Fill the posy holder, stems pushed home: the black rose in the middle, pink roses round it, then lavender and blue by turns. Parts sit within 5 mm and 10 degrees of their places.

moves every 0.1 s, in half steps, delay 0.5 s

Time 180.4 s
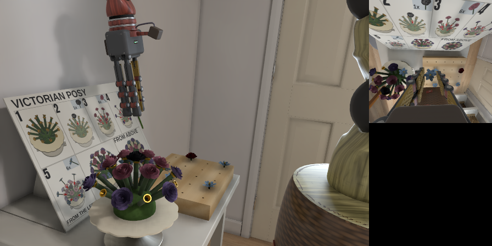C515 R470539425522597502527492596035e550429407

R454532412488492484500
R463542424491492486500
R476542446492494490500
R487532468495496495500
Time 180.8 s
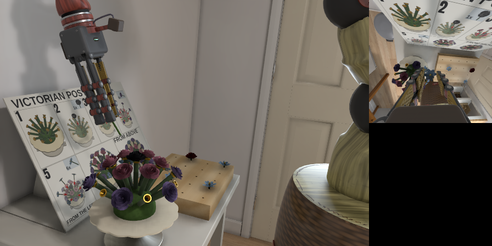C515 R458540405537593498518495598035e533440400

R495518489
R502506498498500500500
R502502500
hold
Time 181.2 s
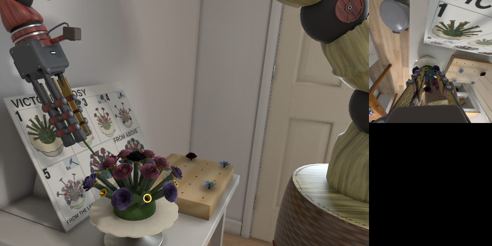C515 R449548389547588495512499599035e518455394

hold
hold
hold
hold
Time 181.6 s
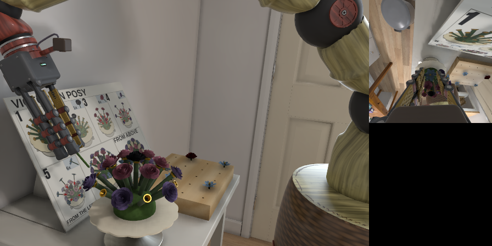C515 R448551387547588494512501599035e517457394

hold
R503496503
R503496505
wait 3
R510502500499500496500
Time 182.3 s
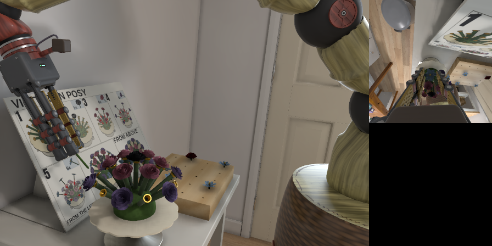C515 R448551387548588494512501599035e516457394

R516508500499500494500
R520512500499502494500
R520510500
R521510502
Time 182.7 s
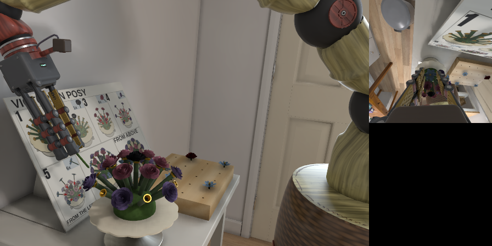C515 R448551387548588494512501599035e517457394

R518510500
R516512500499500494500
R513512501499498488500
R511514502499500486500
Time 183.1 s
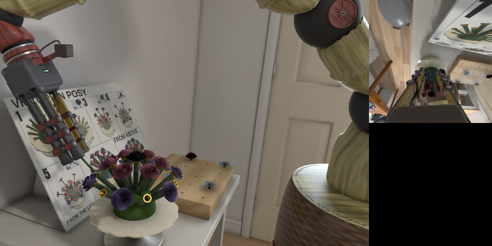C515 R452554387551586493513501599035e516458394

R511514502498500490500
R511508502499500494500
R506498501
hold
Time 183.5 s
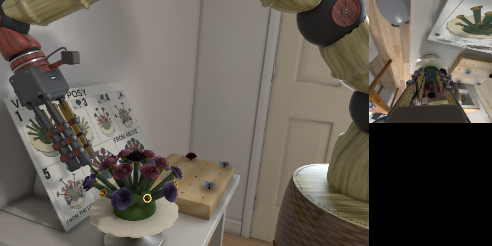C515 R455557386554584493512501599034e516459394

hold
R502496502500500500510
R502496502500500500505
hold
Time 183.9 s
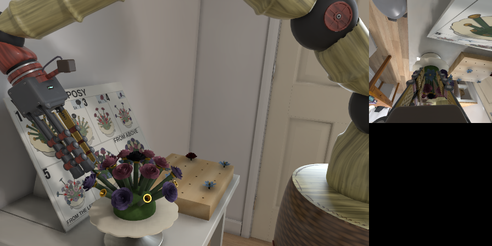C515 R456559386558581492512501599034e514462394

hold
R502496502
R498492502
R493490504
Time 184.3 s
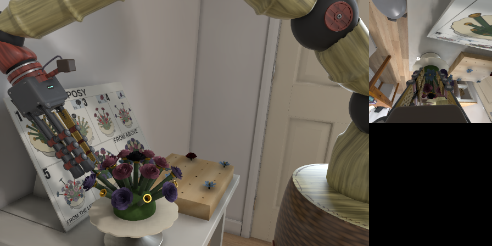C515 R456559386558581492512501599034e514462394

R491488504
R492490502
hold
R500494502
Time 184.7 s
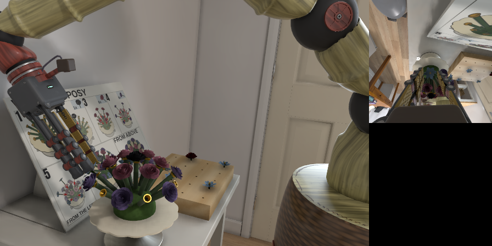C515 R455558386558581492512501599040e513462394

hold
R502496502500500500477
hold
hold
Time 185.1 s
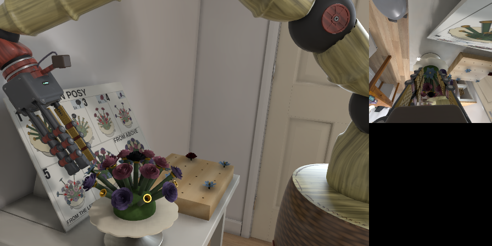C515 R453557387558581492512501599040e512463394

hold
hold
hold
hold
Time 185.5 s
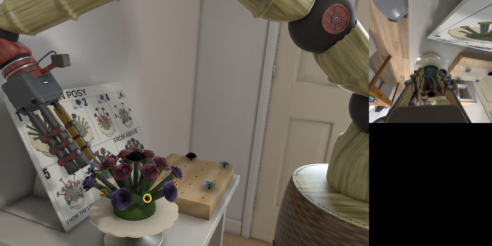C515 R453557387559581492512501599040e512463394

hold
hold
hold
R507500503
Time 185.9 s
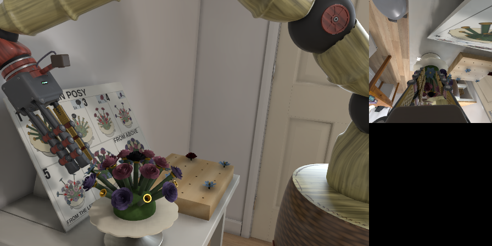C515 R453557387559581492512501599024e512463394

R515504501
R520508500
R520510500
R518510500
R515506501
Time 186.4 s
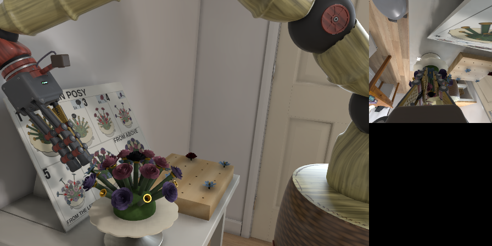C515 R453557387559581492512501599017e512463394

hold
R508502500
hold
hold
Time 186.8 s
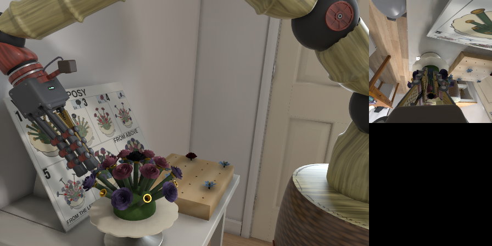C515 R457560386559581492512500599017e514461394

R500490502
R493476504498500500500
R490446508500500508500
R498422517501500514526
R517410531500498520500
R536418549501498522500
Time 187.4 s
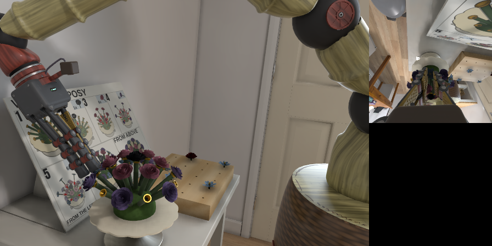C515 R457560386558581492512500599016e514461394

R551434564502498526500
R561454571502498528500
R568474575502496528500
R570490577502496528500
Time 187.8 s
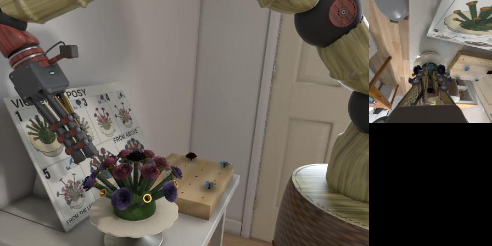C515 R456548388553585493512501599017e522451396

R570506577502496528500
R570518575503498530500
R569532571505498530500
R566544565505496530500
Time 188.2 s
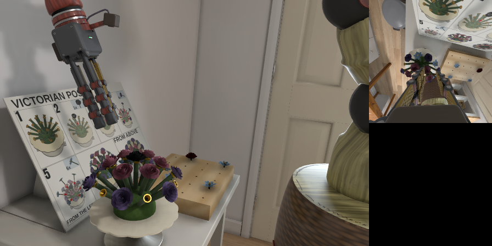C515 R467537402535594494510502599042e545432401

R558558559505496530500
R552570552504498528500
R544580543504498526500
R537584537504496526500
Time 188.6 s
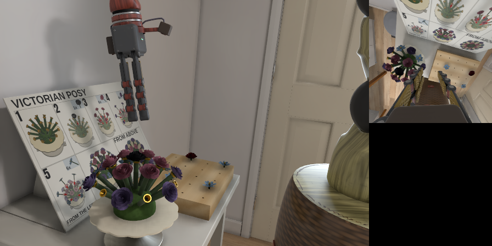C515 R482540417513599496508503600043e568422404

R528582525503498524500e495512513
R520572516504498520500e483514516
R512552510503498514500e480512513
R507532505
